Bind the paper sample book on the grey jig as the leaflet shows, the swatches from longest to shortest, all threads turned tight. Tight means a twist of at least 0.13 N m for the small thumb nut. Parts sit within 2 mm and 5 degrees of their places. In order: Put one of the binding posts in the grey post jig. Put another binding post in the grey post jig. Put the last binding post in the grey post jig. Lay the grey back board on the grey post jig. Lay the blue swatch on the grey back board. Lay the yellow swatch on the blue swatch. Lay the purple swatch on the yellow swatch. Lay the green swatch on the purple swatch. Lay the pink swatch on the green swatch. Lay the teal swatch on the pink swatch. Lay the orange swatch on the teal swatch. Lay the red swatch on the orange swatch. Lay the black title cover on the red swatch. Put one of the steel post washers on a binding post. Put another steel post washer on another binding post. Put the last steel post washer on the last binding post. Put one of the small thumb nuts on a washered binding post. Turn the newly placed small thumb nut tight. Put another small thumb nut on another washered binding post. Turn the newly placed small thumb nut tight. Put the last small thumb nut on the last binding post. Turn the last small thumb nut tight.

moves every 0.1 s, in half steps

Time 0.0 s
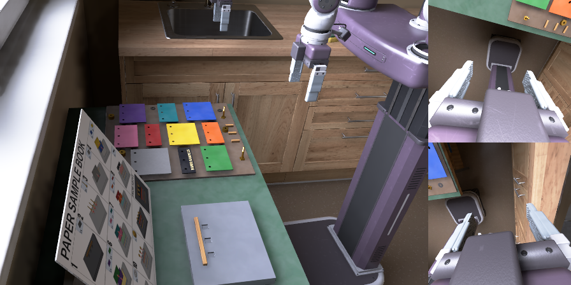C535 R520626623500600500478500597094e561518598 L569613478501600500478500597094e598492475

R503498499 L503498499
B504500499
B515500497
R499498497 L499500497 B530500494
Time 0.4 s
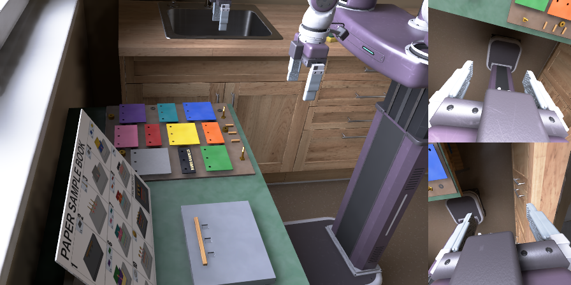C535 R518625623499600500478500598094e559518598 L566613478500600500478500598094e595492474

B542499491
B549499490
B551499490
B548499490
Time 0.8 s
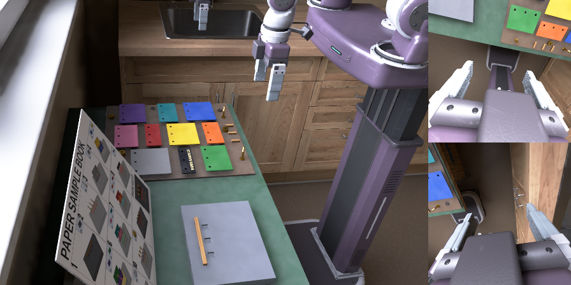C535 R499626622500600500481500598094e542518596 L542614475501600500481500598094e574492472

B539499492
B525500495
B511500498
hold
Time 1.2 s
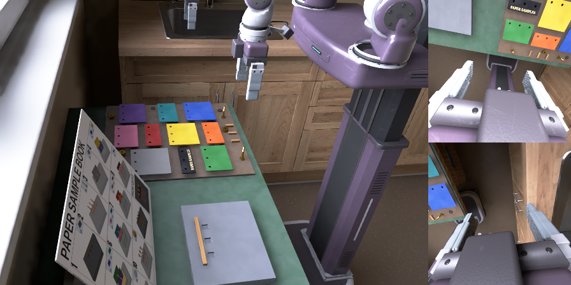C535 R492626622500600500482500598094e532517595 L533613475501600500482500598094e563492471

hold
hold
hold
hold
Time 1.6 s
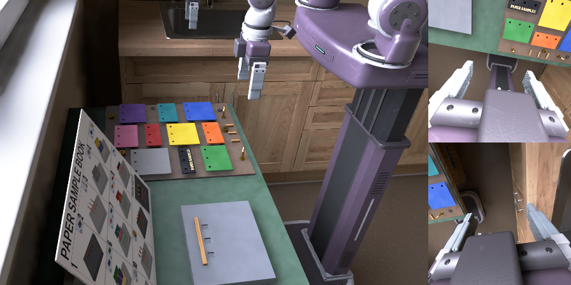C535 R492626622500600500482500598094e532518595 L534613475501600500482500598094e562492471

hold
hold
hold
hold
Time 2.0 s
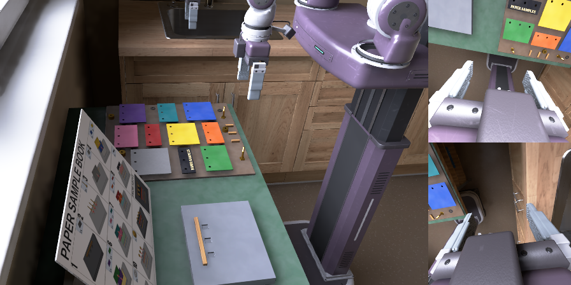C535 R492625622500600500482500598094e532518595 L534613475501600500482500598094e562492471

R507486490 L503498504500500500460
R515472481 L504496513500500500460
R528450467 L510492525500500500460
R544428455 L513490536502500501469
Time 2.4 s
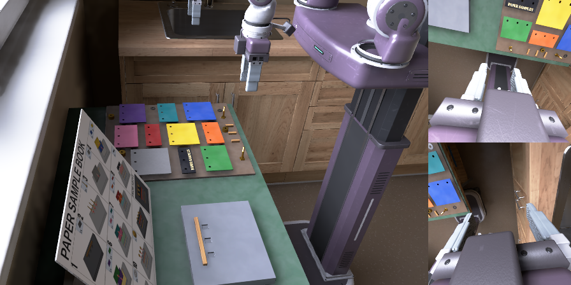C535 R496618617500600500483499598094e535512592 L535612479501600499482501598031e563492472

R550416447 L515488541
R551416445 L516488544
R548418446 L515488546
R544424449 L511490544
